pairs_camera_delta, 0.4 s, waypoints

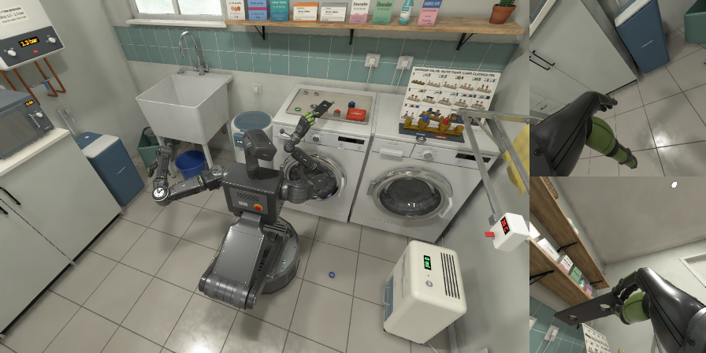R 278 -342 1412, 81 -54 20, -11 -49 -86, 2, tips 12 38 124, 25 54 125, 3 56 125, -10 43 56, -22 42 50. L -679 -18 1654, 6 73 68, 99 2 -12, 96, tips 15 12 123, 21 -106 124, 4 -106 125, -13 -107 122, -28 -104 102. Base. Camera 1700, -5 -73 -68

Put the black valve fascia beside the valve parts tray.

R: position x=-33 y=+13 z=+83 rotation rx=-4.8 ry=-7.1 rz=-12.2 grip=-2 thumb thumb_x=+5 thumb_y=+26 thumb_z=-11 index index_x=-4 index_y=-13 index_z=-6 middle middle_x=+2 middle_y=-16 middle_z=-9 ring ring_x=+0 ring_y=+0 ring_z=+0 little little_x=+1 little_y=+0 little_z=+1 | L: position x=+0 y=+0 z=+0 | base forward=+0 left=+0 turn_left=+0.0
